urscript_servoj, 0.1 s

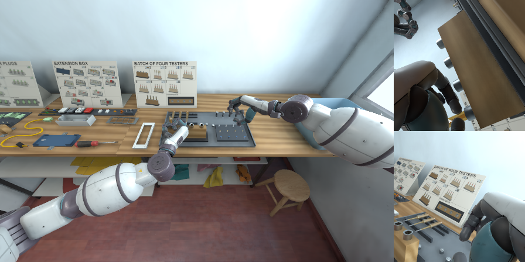R joints 78 64 -54 114 78 -31 20, 728 -170 142, 14 52 -84, 84 39 38, 10, tips 24 37 133, 26 80 135, 8 54 93. L joints 61 44 -61 126 -46 -59 0, 722 127 123, 88 47 4, -46 88 -13, 1, tips 24 -42 133, 28 -71 136, 9 -55 79. Torso joints 393. Base. Head 0 45. Camera 231 0 545, 71 0 -71, 0 -100 0
servoj([1.3682, 1.1163, -0.9350, 1.9960, 1.3611, -0.5407, 0.3484]) # right
rq_move(234) # right
set_thumb([0.024, 0.037, 0.133]) # right
set_index([0.026, 0.080, 0.135]) # right
set_middle([0.008, 0.054, 0.093]) # right
servoj([1.0595, 0.7728, -1.0689, 2.1931, -0.7975, -1.0211, 0.0012]) # left
rq_move(253) # left
set_thumb([0.024, -0.042, 0.133]) # left
set_index([0.028, -0.071, 0.136]) # left
set_middle([0.009, -0.055, 0.079]) # left
set_torso([0.393])
set_base([0.000, 0.000, 0.0000])
set_head([0.0002, 0.7856])

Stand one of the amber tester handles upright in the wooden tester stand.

set_middle([0.008, 0.054, 0.092]) # right
servoj([1.0595, 0.7727, -1.0686, 2.1922, -0.7999, -1.0206, 0.0021]) # left
rq_move(251) # left
set_thumb([0.024, -0.041, 0.133]) # left
set_index([0.027, -0.072, 0.136]) # left
set_base([0.000, 0.000, -0.0003])
